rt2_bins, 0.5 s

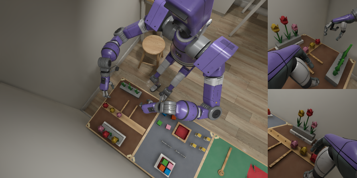R 566 -148 127, 0 28 -96, 89 43 13, 60, tips 15 11 124, 24 87 125, 6 87 125, -10 40 66. L 441 78 141, -26 -48 -84, -95 30 12, 18, tips 15 -24 125, 15 -70 126, 7 -44 75, -10 -41 66. Base. Camera 601 190 998, -19 -26 -95, -74 67 -4

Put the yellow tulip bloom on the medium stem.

0 184 177 106 113 135 96 98 128 128 128 128 127 128 128 127 128 128 128 129 132 159 145 128 103 117 207 128 128 128 128 128 128 128 128 128 128 128 128 128 128 128
